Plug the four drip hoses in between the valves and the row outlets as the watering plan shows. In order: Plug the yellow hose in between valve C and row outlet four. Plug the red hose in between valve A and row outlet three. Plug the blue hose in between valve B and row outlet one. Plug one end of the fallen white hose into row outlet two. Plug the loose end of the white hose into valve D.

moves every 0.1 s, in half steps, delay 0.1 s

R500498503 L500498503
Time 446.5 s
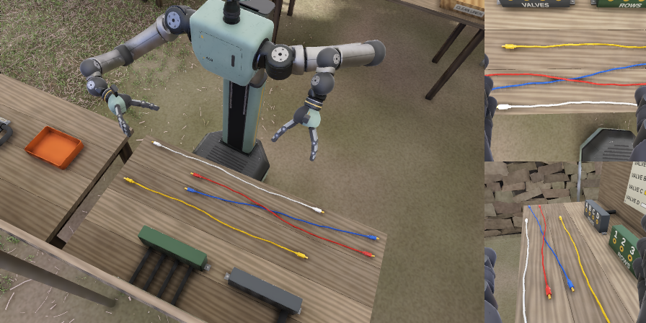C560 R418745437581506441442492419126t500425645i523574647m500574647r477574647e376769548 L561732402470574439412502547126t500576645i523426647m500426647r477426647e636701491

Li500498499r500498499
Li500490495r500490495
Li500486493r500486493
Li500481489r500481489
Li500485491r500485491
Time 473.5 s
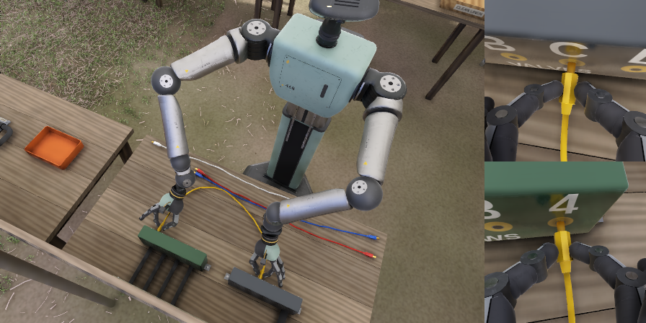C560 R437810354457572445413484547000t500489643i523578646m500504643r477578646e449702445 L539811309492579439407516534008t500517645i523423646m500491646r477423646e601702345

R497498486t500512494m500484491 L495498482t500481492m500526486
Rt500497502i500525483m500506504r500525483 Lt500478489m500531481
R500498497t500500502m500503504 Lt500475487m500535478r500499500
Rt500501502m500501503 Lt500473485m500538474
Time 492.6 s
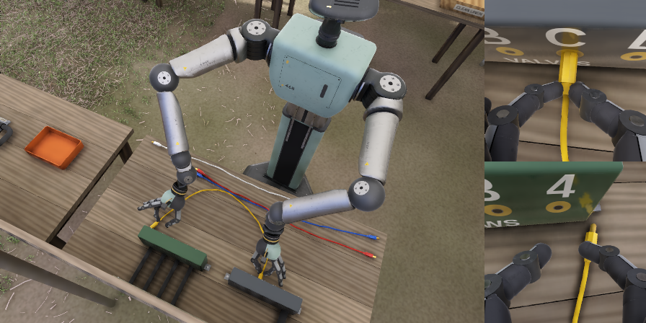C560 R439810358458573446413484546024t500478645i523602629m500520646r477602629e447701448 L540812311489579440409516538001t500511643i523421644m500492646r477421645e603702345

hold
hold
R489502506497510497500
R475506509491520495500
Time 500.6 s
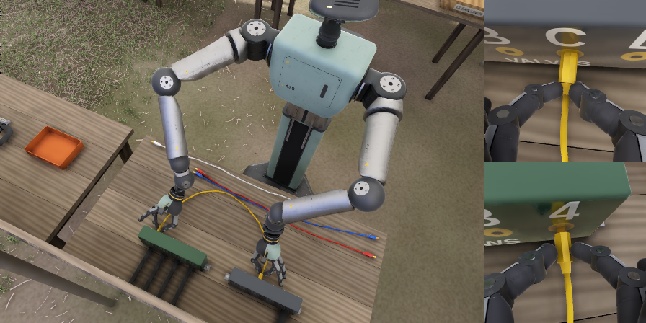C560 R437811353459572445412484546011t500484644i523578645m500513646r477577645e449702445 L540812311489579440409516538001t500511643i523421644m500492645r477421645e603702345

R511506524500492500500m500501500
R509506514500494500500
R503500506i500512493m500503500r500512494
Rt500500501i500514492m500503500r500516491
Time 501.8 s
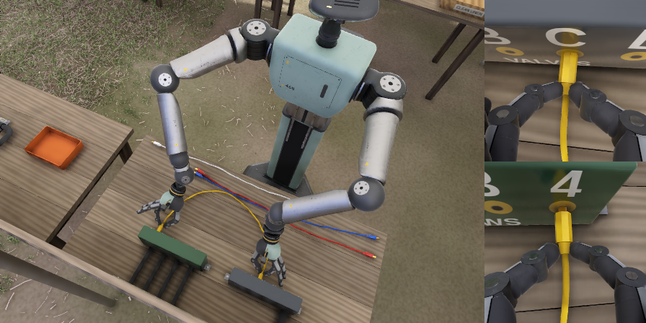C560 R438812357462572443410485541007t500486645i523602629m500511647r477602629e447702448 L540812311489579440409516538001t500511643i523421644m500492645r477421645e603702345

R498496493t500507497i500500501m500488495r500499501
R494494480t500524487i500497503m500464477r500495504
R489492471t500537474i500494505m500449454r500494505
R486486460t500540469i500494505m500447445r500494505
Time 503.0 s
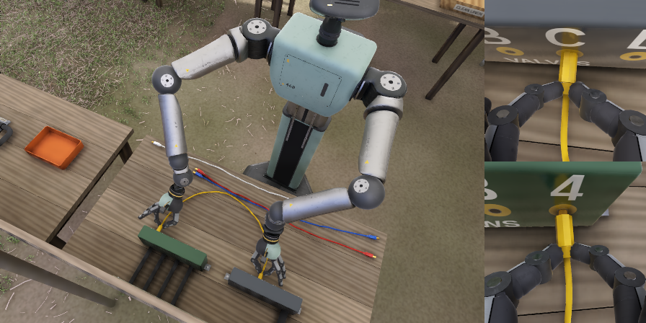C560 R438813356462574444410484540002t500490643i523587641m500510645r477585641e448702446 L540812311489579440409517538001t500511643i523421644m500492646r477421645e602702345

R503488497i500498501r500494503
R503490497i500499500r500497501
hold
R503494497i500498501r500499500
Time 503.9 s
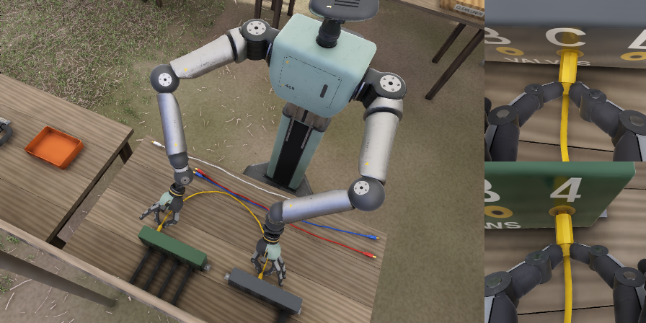C560 R438812356462573443410485541002t500490643i523581644m500510645r477578645e447701447 L540812311489579440409517538001t500511643i523421644m500492646r477421645e603702345

R492492479
R490490472
R490488469
R489488468
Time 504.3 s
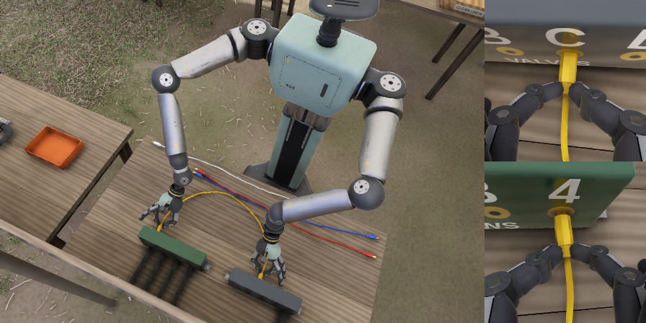C560 R437812356462574444410484540002t500490643i523580644m500510645r477578645e448702446 L540812311489579440409517538001t500511644i523421644m500492646r477421645e603702345

R489488468
R489486468
hold
hold
R490484464
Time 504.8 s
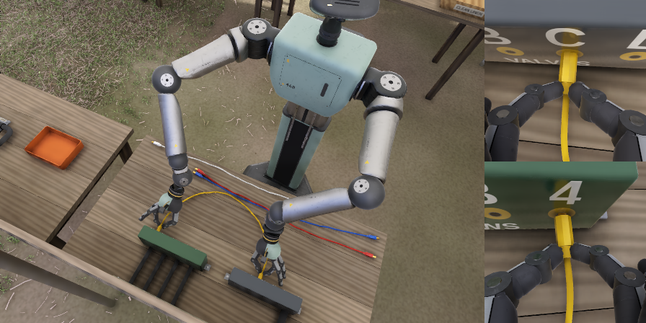C560 R437812355462574444410484540002t500490643i523580644m500510645r477578645e448702446 L540812311489579440409517538001t500511644i523421644m500492646r477421645e602702345

R490484461
R489484462
R487482455
hold
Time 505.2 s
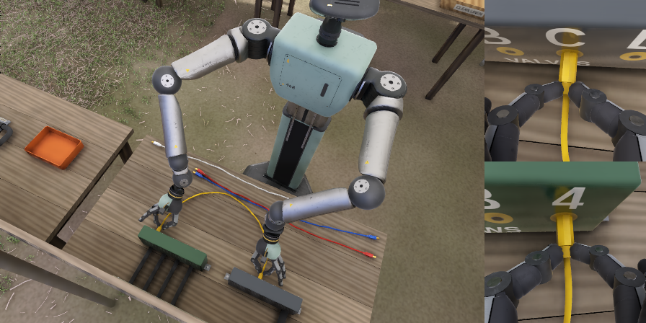C560 R437812354462574444410484540002t500490643i523580644m500510645r477578645e449702445 L540812311489579440409516538001t500511644i523421644m500492646r477421645e602702345

R486482457
hold
hold
R490486472
R495488485
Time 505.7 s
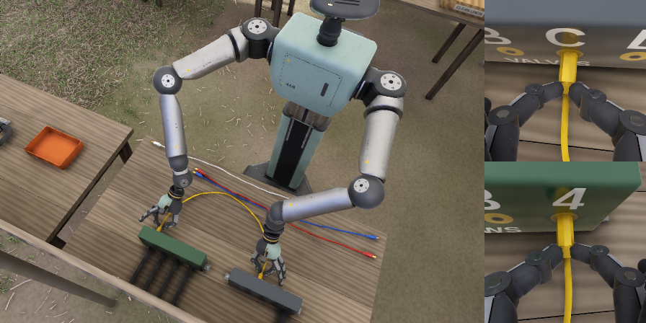C560 R438812354462574445410484540002t500490643i523580644m500510645r477578645e449702444 L540812311489579440409516538001t500511644i523421644m500492646r477421645e602702345

R500492494
R503494503
R506494505
R506494505
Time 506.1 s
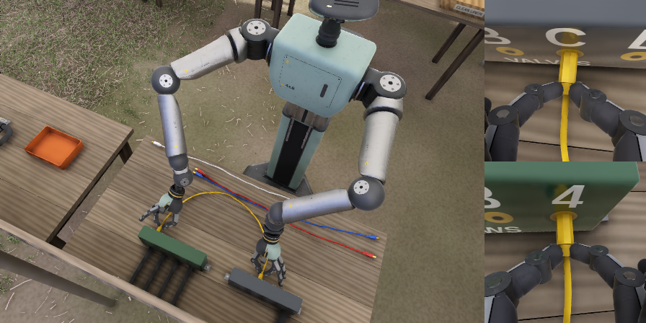C560 R438812355462573443410485541002t500490643i523580644m500510645r477578645e448702446 L540812311489579440409517538001t500511643i523421644m500492645r477421645e603702345

hold
hold
Rt500535475i500501499m500449454r500502499 L501496499t500464475i500499500m500551453r500499499
R504496501t500519489i500510494m500468479r500511495 Lt500480489i500489495m500532479r500489494
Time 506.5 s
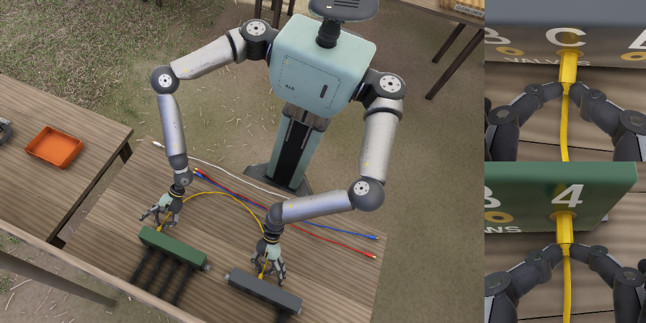C560 R438812355462572443410485541002t500490643i523580644m500509645r477578645e448702447 L540812311489579440409516538001t500511643i523421644m500492645r477421645e603702344

Rt500497500i500517489m500498498r500516491 L501496499t500502499i500484490m500501497r500480488
R504496504t500489502i500517489m500511501r500518489 L501496499499498501500t500510501i500481487m500488501r500483489
R506490505500506500500t500488502i500513491m500513501r500513491 L504488504499494501500t500511501i500485489m500486501r500488491
R507482510501514499500t500489501i500508494m500512501r500510492 L509478511499488501500t500511502m500487502
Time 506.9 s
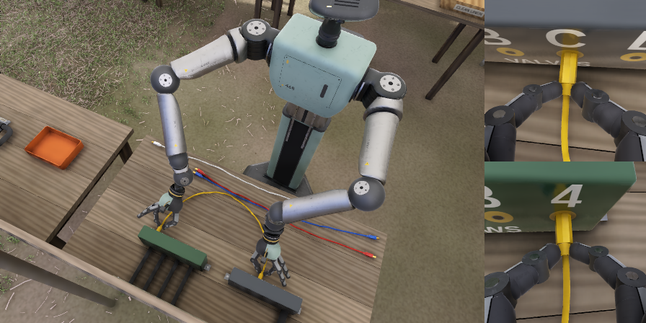C560 R438812355462572443410485541008t500486644i523595635m500512645r477593637e448702447 L540812311489579440409516538008t500515644i523406636m500489645r477403634e603702345

R512472517501522496500t500495501m500505501 L521468519500478503500t500505501m500495501
R515466525501530496500t500499500m500500501 L535462527500472503500t500501500r500496496
R523462535503534497500m500499500e502494491 L555460532497468503500t500499500m500501500r500496496
R530462541501536496500 L572466534497464503500
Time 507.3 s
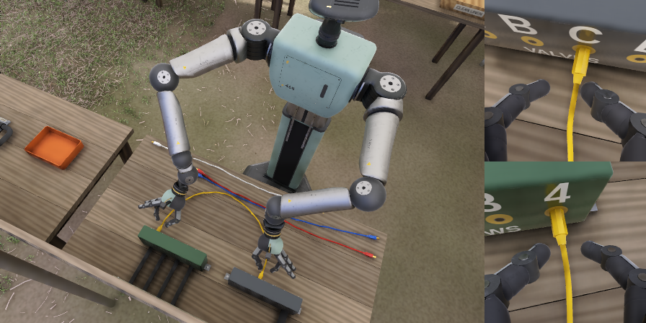C560 R440806358455574450417487555027t500477645i523602630m500522647r477601630e447700448 L544805314497579438404515524027t500523645i523398630m500478647r477401632e603701344

R534466545501536496500 L581476534497464503500e497482497
R535478551503536494500 L585486529497464503500e482462499
R536484552503538494500 L587492526496464502500e476454500
R537492554501538496500 L589496525497464500500e472454504
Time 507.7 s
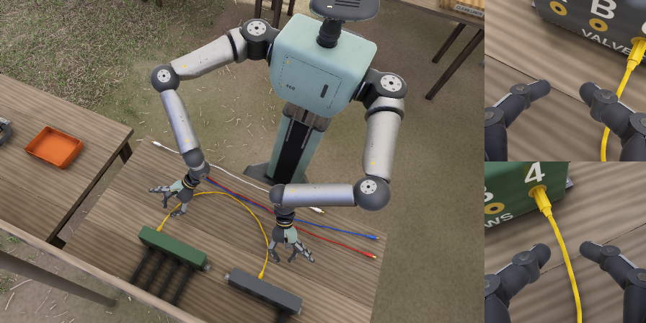C560 R446800369447577464434489575026t500477645i523602629m500521647r477602630e448702447 L561800321510577438401512498026t500522645i523398630m500479647r477401632e604697344

R540496551500536494500e528508455 L590498523497464500500e475456507
R542500552500536494500e532490445 L590500521497464500500e479466505
R542500552501538496500e536472435 L591502519497464500500e496486499
R542502552501538496500e540456431 L591504519497464500500e504494496
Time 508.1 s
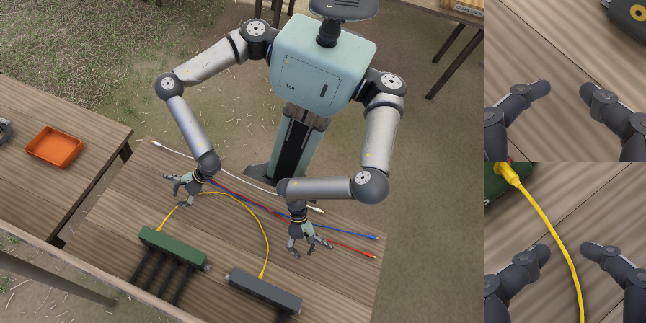C560 R454799380443579479457492590026t500477645i523602629m500521647r477602630e452704439 L580799326526576440405510471025t500522645i523398630m500479647r477401632e599688344

R539500552500538494500e544450435 L591504519497464500500e510490495
R539502552500538494500e542460446 L590504518496464502500e518500492
R540506554500538494500e538474456 L588504516496464502500
R542506552498538496500e535482462 L588506516497464500500
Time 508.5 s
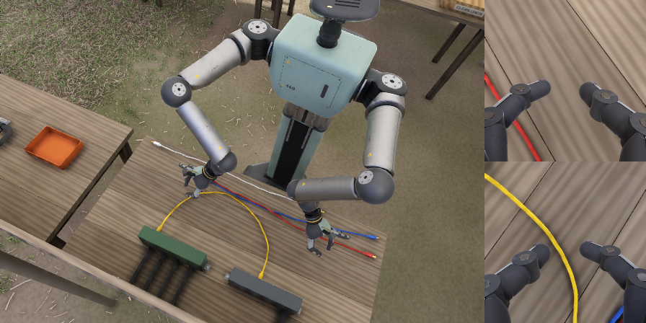C560 R463800391442581495483494598026t500477645i523602629m500521647r477602630e461694426 L600800330540575447416507446025t500522645i523398630m500479647r477401632e603687343

R543508548498538496500e537482463 L590508515496464499500
R543510548498538496500e537484466 L591510513496464499500
R541514547497538494500e531482472 L588512511496464499500
R539518547497536494500e525490479 L584518509496464499500
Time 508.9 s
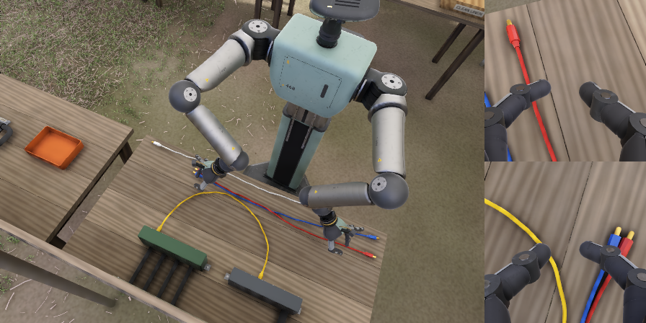C560 R473802402446583510511496599026t500477645i523602629m500521647r477602630e468690418 L620802333553573458434505425025t500522645i523398630m500479647r477401632e613689341

R530524544496536496500e511506491 L578522507496464499500
R519530539496536496500 L567524504496466499500
R507530528496534496500 L550524502499470499500
R499526518497528497500 L534524502499474499500
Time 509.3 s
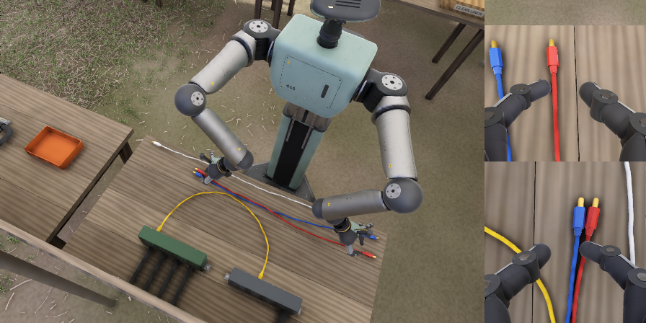C560 R480807411452585521538498593026t500477645i523602629m500521647r477602630e471691416 L638807334564572471456503410025t500522645i523398630m500479647r477401632e624693340

R495518512497520497500 L518518501497480500500
R495510506499514499500 L508512500497486500500
hold
R500500503 L500500503
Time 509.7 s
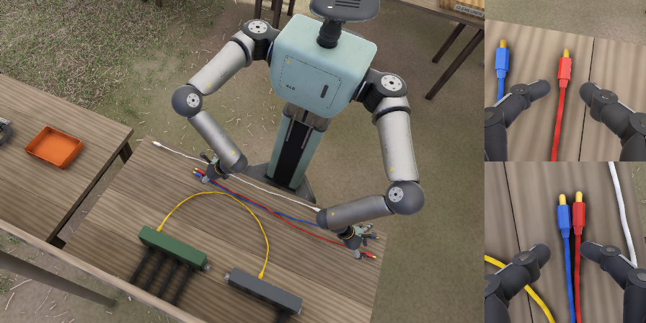C560 R479812414458587527553499585026t500477645i523602629m500521647r477602630e469695418 L643812334568571481471502404025t500522645i523398630m500479647r477401632e627697340

L500498503500500500500
R500498503499500499500
R500498503
hold
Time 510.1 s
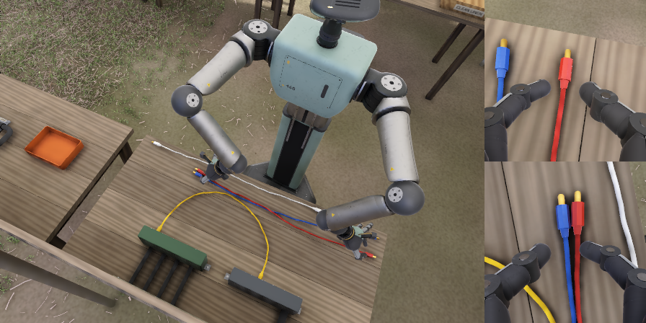C560 R479812414458587527553499585026t500477645i523602629m500521647r477602630e469695419 L643812334568571481472502404025t500522645i523398630m500479647r477401632e627697340

hold
hold
R500500503
R497500503 L497496503
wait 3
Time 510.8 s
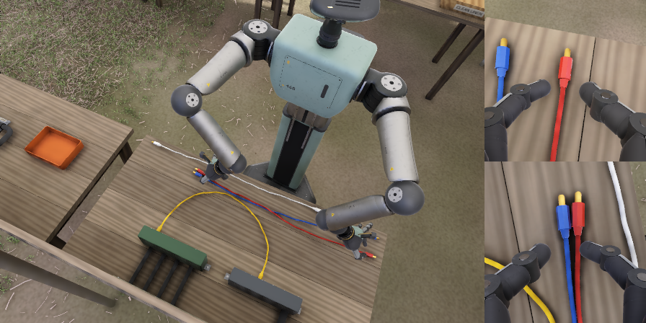C560 R479812414459587527553499585026t500477645i523602629m500521647r477602630e468695419 L643812334568571481472502404025t500522645i523398630m500479647r477401632e626697340

R491514498500502500500
R483528492500504500500
R483532495
R489530498
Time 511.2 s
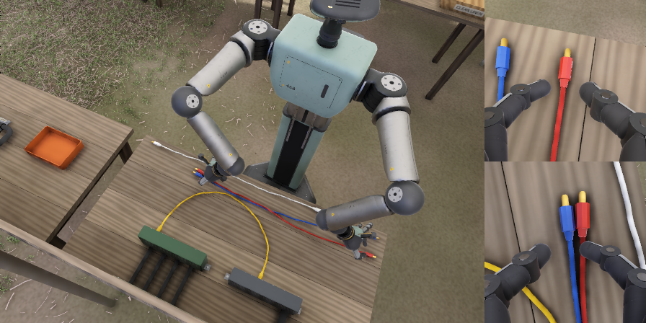C560 R477815413459587528555499584026t500477645i523602629m500521647r477602630e468697419 L643812334568571481472502404025t500522645i523398630m500479647r477401632e626697340

R493524499
R496518496
R495510493
R493504490
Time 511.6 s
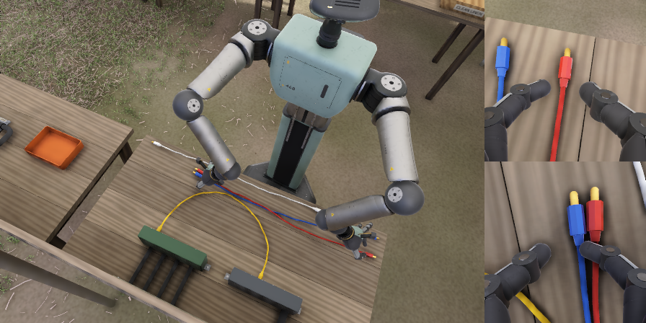C560 R475821412459587528555499584026t500477645i523602629m500521646r477602630e469701419 L643812334568571481472502404025t500522645i523398630m500479647r477401632e626697340

R487502482m500499500
R482500478
R482500478
R487498482m500499501
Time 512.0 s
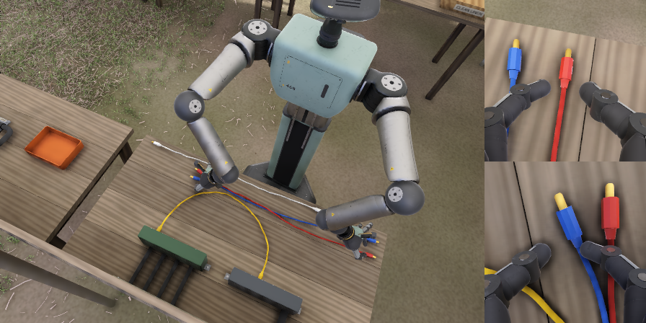C560 R473821408459587528555499584026t500477645i523602629m500521646r477602630e470701418 L643812334568571481472502404025t500522645i523398630m500479647r477401632e626697340

R496486496502502504500
R503474508505506510500
R515466522508508512500
R524462530509510514500e530492476
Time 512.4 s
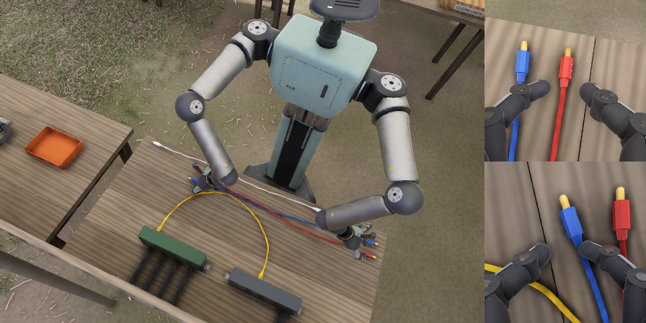C560 R471819406457585530557499582025t500477645i523602629m500520647r477602630e471700417 L643812334568571481472502404025t500522645i523398630m500479647r477401632e626697340

R530470538510510515500e543488469
R533480541512510514500e552490464
R527488536510510512500e550494470
R515494525507506510500e537502480
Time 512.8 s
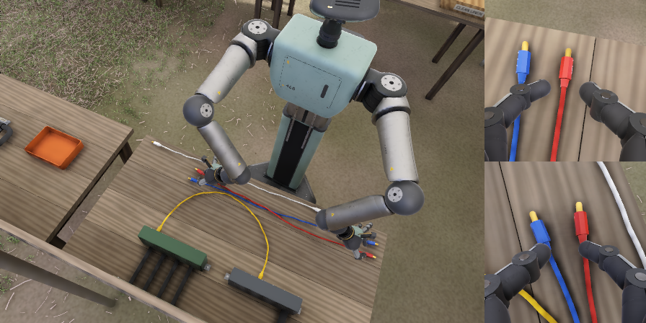C560 R478812414451577540563499578025t500477645i523602629m500520647r477602630e480698411 L643812334568571481472502404025t500522645i523398630m500479647r477401632e626697340

R508498515
hold
hold
hold
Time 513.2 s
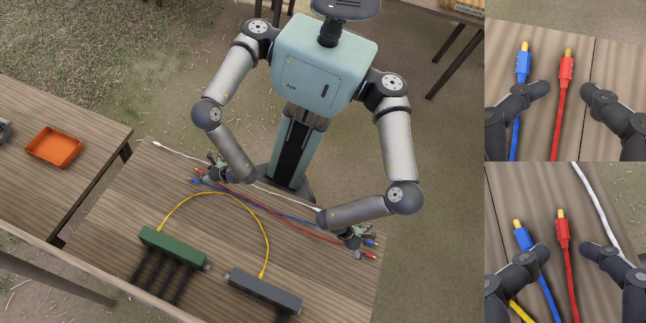C560 R480811417449574544565499576025t500477645i523602629m500520647r477602630e484698408 L643812334568571481472502404025t500522645i523398630m500479647r477401632e626697340

R489518512 L515514498e510514501
R477536522 L531528496e519528504
R474542525 L535536497e517532505
R478542521 L528536496500500500500e512530505
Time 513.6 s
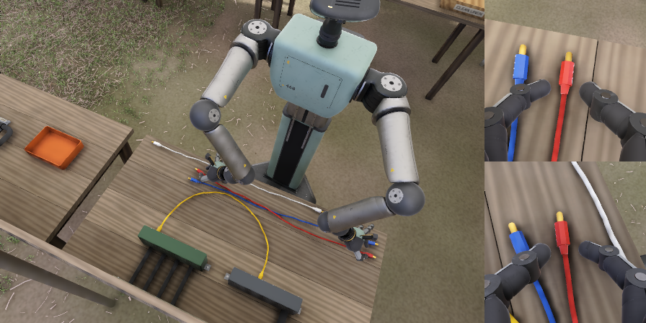C560 R478816419449574544565499576025t500477645i523602629m500520647r477602630e483701410 L646815334568571481472502404025t500522645i523398630m500479647r477401632e629699341

R485534513 L517530499e509530505
R493522507 L507520501e506526505
R499512504 Le503512503
Lr500495495
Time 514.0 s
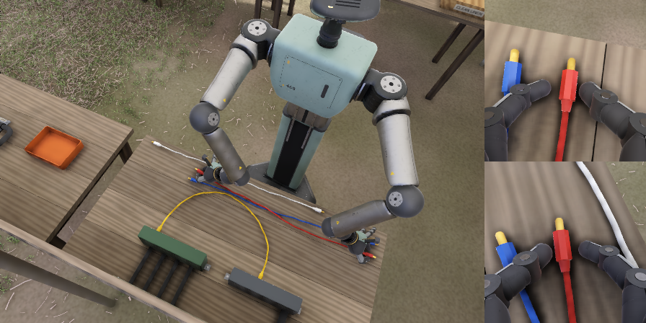C560 R474822422449574544565499576024t500479644i523602629m500520647r477602630e483706411 L650821333568571481472502404025t500522645i523398630m500479647r477400632e631705342

Rt500499501
Lr500494495
Rm500498500 L500506503t500499501m500502500r500497497
R499508504t500503501m500494500 Lt500496501m500505500r500499499
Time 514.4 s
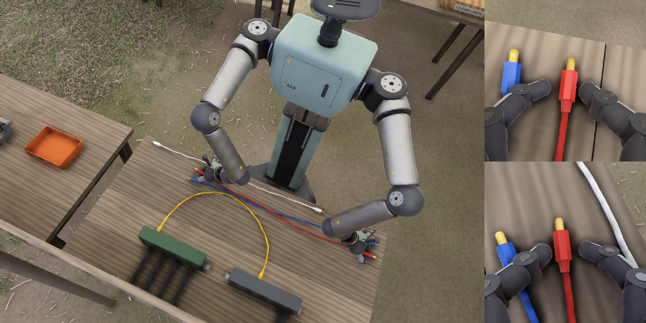C560 R474822422448573544565500576024t500479644i523602629m500520647r477602630e483706411 L650821333568571481472502404025t500522644i523398630m500479647r477398630e631705342

L502508504m500505500
Rt500504501 Lt500496500m500505500
R500508506t500504500m500494499 Lt500495500m500506500
Rt500504500m500494499 Lt500495500m500505500
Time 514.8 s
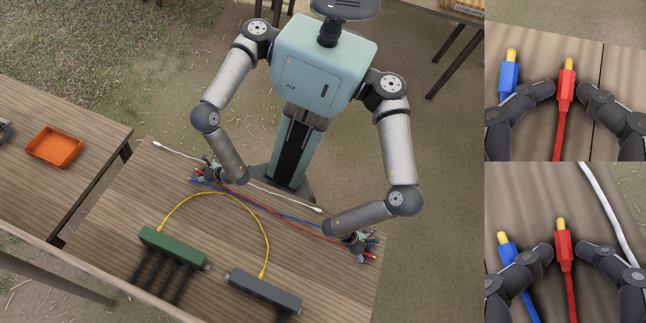C560 R474822422448574544565500576018t500481645i523602629m500516647r477602630e483706411 L650821332568570480471501404018t500519645i523398630m500484647r477396628e631705342

Rt500504500m500495500 Lm500506500
Rt500502500m500501500 Lt500495500m500501500
Rt500509497i500499501m500487494r500499500 Lt500494498m500509496r500502502
Rt500518492i500496503m500474485r500497503 Lt500485493i500502502m500523488r500505504
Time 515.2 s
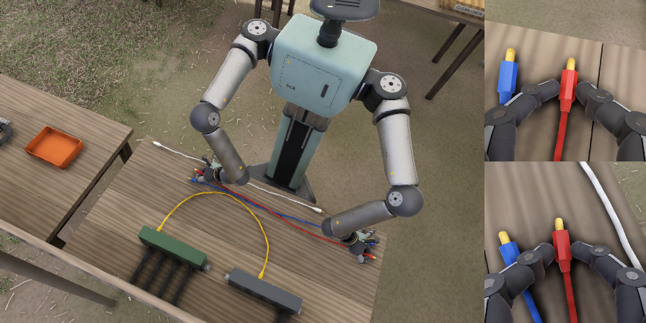C560 R474822421448574543565501576013t500481645i523602629m500512647r477602630e483706411 L650821332568570480471500404013t500519645i523398630m500488647r477396628e631705342

R503506508503500497500t500525488i500493506m500465478r500494505 L503508508t500476488i500505504m500534479r500506505
R503498508503494497500t500525488i500494505m500468480r500493505 L503498508504504498500t500473486i500508506m500534478r500506505
R503486508503488497500i500494505r500493505 L500484508504510498500t500474487i500507505r500506505
R500468503503482497500i500494505r500493505 L493464505503518500500i500507505m500533479r500506505
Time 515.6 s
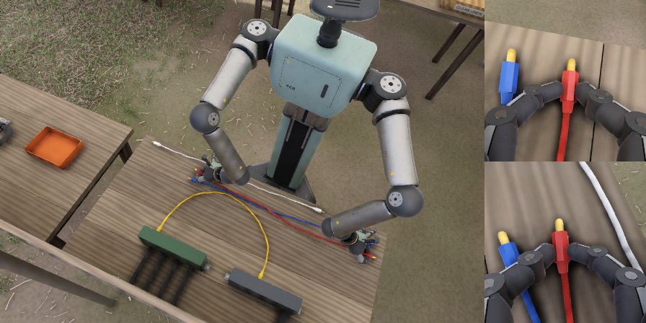C560 R474822422448574543563500578008t500483644i523597634m500509645r477596635e483706411 L650821332568570480470502405008t500517644i523403634m500491646r477400631e631705342

R498454496503476497500t500519491i500493505m500475486r500493504 L485448502501524501500t500477489i500507504m500530481r500506505
R498448487503470497500t500513495i500494504m500484493r500493504 L470444500501528499500t500483493i500507504m500522488r500507505
R496446478501466499500t500511496m500487494r500493504 L456444497503532497500t500488496i500507504m500514494r500507505
R492450468503464500500i500497502m500486494r500493504 L443452494503532497500i500507504r500507504
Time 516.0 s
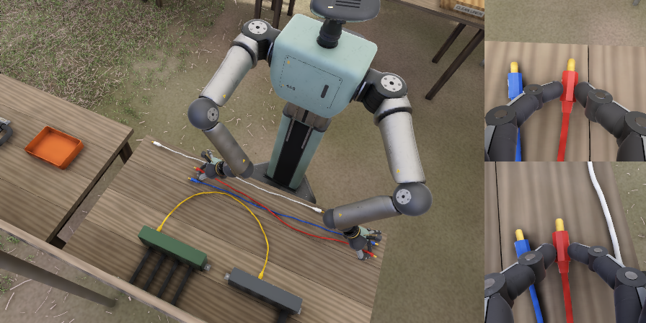C560 R474813420442574534548497588009t500483644i523589640m500510645r477587641e482698410 L647812332564571470455504411008t500517644i523412640m500491646r477407637e632698341

R490456461504464498500 L436462493501532499500i500507504m500515493r500506504
R488466454504464498500e515460490 L432472494501532499500i500507503m500516492r500505503
R488474448503464500500 L430478493501532499500
R487482447501466501500t500510496i500501499m500485493 L430484493501532499500
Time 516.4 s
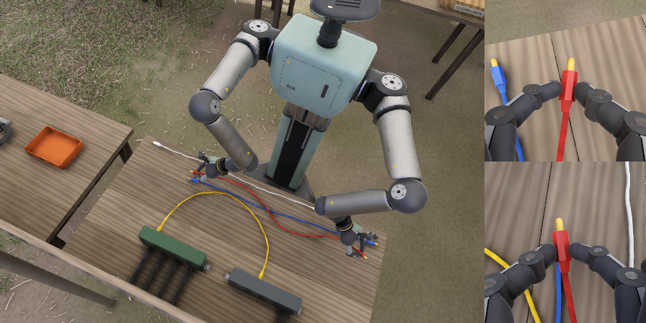C560 R472804411436574519522495597009t500483644i523587641m500510646r477580644e484688408 L633804330556571457434506425009t500517645i523420644m500490646r477414642e625692340

R488486445503466500500e500488500 L429488491501532499500
R488492445503464500500i500500499e489492506 L429492491501532499500
R485496443501464499500t500512496i500498501m500483492e490496505 L426496492500534497500
R485498445503466500500t500510496i500495503m500485493e490498505 L429498491500532497500
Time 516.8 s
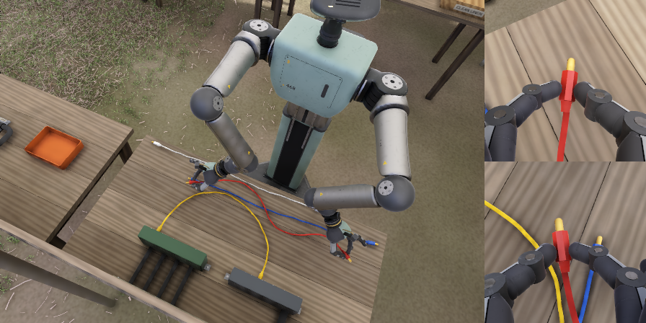C560 R469801398433574503495492600009t500483644i523587641m500510646r477580645e485684407 L617801327544571445418508444009t500517645i523423645m500490646r477416643e615691341

R484498444501464501500t500513495i500494503m500481491e485498508 L430498490501532499500
R486502444500464500500t500515493i500496502m500477488e474504514 L430500487501532499500
R486504444503464500500t500518492m500474486e463512520 L432500486501534499500
R482506445503464500500t500520490i500498501m500471483e450516530 L431502483501534499500
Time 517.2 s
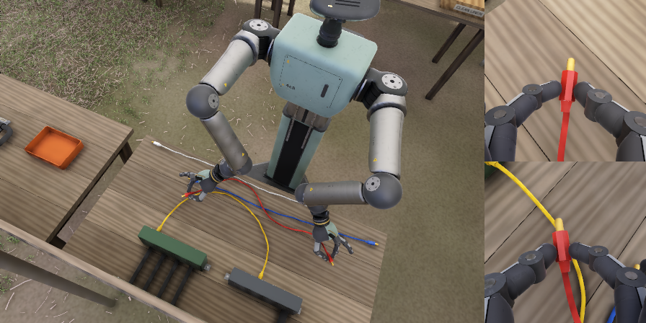C560 R465801384434574486469491595009t500483644i523581644m500510646r477580645e481683409 L601801324531571437407510465009t500517645i523423645m500490646r477416643e607690342

R481506447501464501500t500522489m500468480e450516533 L433504479500532497500t500487495m500518491r500501500
R481508447501464501500t500523488m500467478e450520536 L433508476500532497500t500489495m500517492e507508498
R482514448501464501500t500523488m500466478e451520539 L435510473501532499500t500488495m500518491r500502501e534520493
R481516447501464501500i500499500e453520539 L444514467501532499500t500485494i500499500m500522489r500503501e545518490
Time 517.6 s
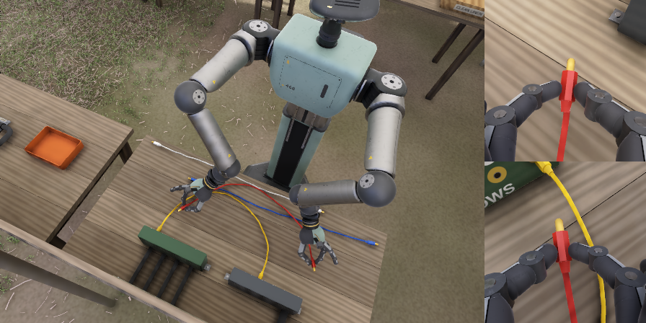C560 R461803371440574470445488583008t500484644i523580645m500510646r477580645e471687416 L586803319516571431401513490009t500517644i523423645m500490646r477417643e605690343

R481516450501464501500e460518537 L448516462499534499500t500482492m500526486e548516490
R480518454501464501500e467512532 L457518461499534499500t500480490m500529483r500503501e552514491
R481520461503464500500e474510528 L467518462500532500500t500478489m500532480r500502501e551504492
R485516472503468500500e477510525 L476516467500530500500t500476488m500535478e541500497
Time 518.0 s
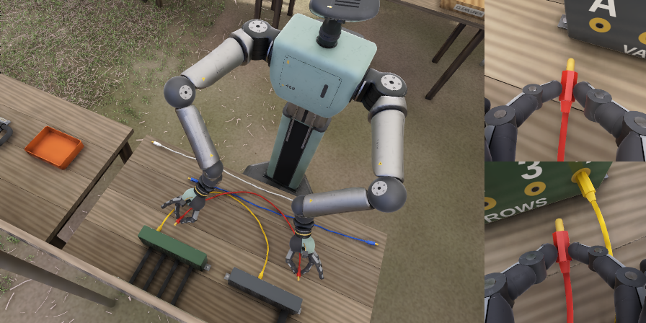C560 R456807359448573456425486565008t500484644i523578645m500510646r477580645e463690424 L573807310501571429402515514008t500516644i523422645m500490646r477421644e614694341

R489512479501474501500e480512522 L486514474500526500500e530500500
R495508487500480500500e488512516 L494508483500518500500e523500499
R497504494500488500500t500518492i500498501m500473485r500499500e492508512 L498504490500512500500e511500500
R499502499500494500500t500512495i500496502m500481491r500498501 L501502499t500479490i500501500m500532481r500501500e507500498
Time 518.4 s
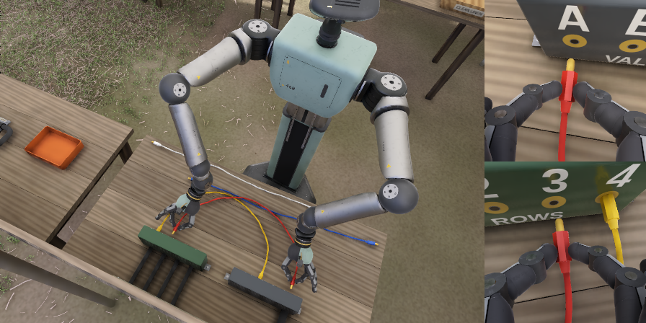C560 R454810353457574448414485549008t500484644i523578645m500510646r477580645e458692429 L569810304488571430407516532008t500516644i523422645m500490646r477422645e622694340

Rt500510496i500497501m500484493 L500498500t500484493i500503501m500524487r500503501
Ri500499500 Lt500490496m500516493
Ri500501499 Li500501500r500501500
Rr500501499 Li500499500r500499500
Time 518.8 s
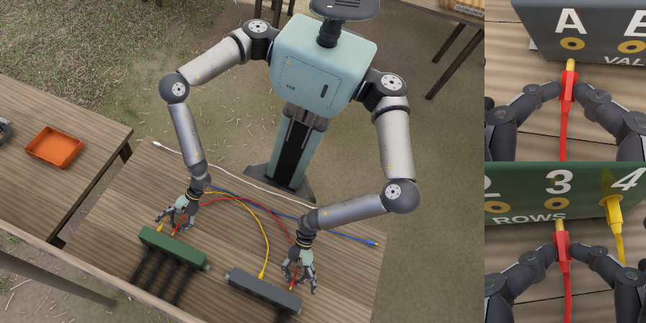C560 R453810353459574447413484546009t500484644i523575646m500510646r477578646e458693429 L569810303487571431407516534008t500516644i523424646m500490646r477424646e623694340

hold
hold
R498500496501500499500i500501500r500499500e499508501 L498500496503500500500
R497502489503502497500e501516501 L495502487507500498500e506508500
R494502486504502498500e503518500 L494500483e508510500
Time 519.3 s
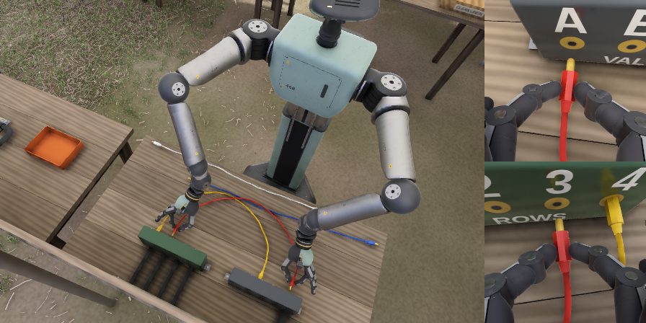C560 R453810352459574447413485546009t500484644i523577645m500510646r477578645e457693430 L569811303487571431407516534009t500517644i523423646m500490646r477423646e623694340

R494500486e503516500 L497500483503498500500e507514501
R495500487e501516501 L497500489e507514501
R495500490e500516503 L497498492e507514501
R497498492e499514504 L497498492e507514501
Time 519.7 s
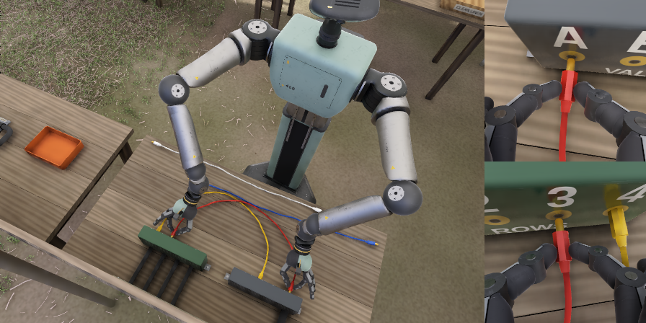C560 R452811349459575449413485547009t500484644i523578645m500510646r477577645e457696430 L567811299488574433407515534009t500517644i523423646m500490646r477423646e625696340

R497496494e499514504 L497498494e504512501
R500498497e497512506 Le506514503
R500498497t500512496m500482492e499512504 L498498496t500488495i500499500m500519491
R498498496t500514494m500478489e497512506 Lt500485494m500522488r500499499e507510501
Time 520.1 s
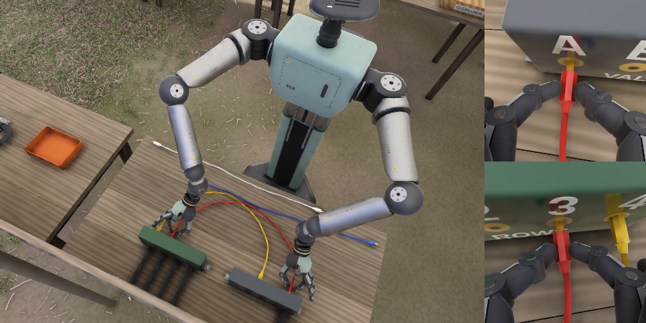C560 R451811348459575449413484547009t500484644i523578645m500510646r477577645e457699432 L567811298488574433407515534009t500517644i523423646m500490646r477423646e627699341

Rt500517493m500475487e497514506 L498498496t500483493m500526486e509512502
R498498493t500519491m500472484 L498498493t500480491m500529483e509514502
R495496490t500522490m500469481e500514503 L495496490t500478489i500499499m500532480e506512503
R495496487t500523488m500466478e500516506 L495496487t500476488m500535478e504512501
